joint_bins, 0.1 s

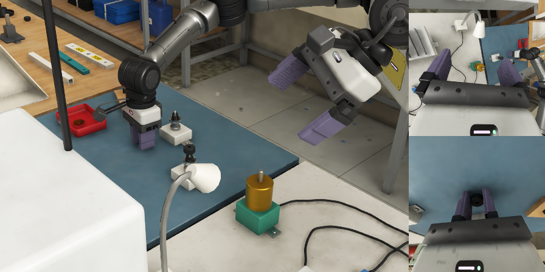R joints 83 12 -105 63 90 -72 -160, 623 -55 814, 0 0 -100, 54 -84 0, 25. L joints 14 75 28 137 82 -95 -115, 377 408 1152, 68 -7 -73, 27 -90 34, 94. Torso joints 283. Base. Camera 540 1034 1490, -5 -85 -52, -100 5 1

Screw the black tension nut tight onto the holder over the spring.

129 129 129 129 128 127 129 53 128 128 128 128 128 128 128 255 128 128 128 128
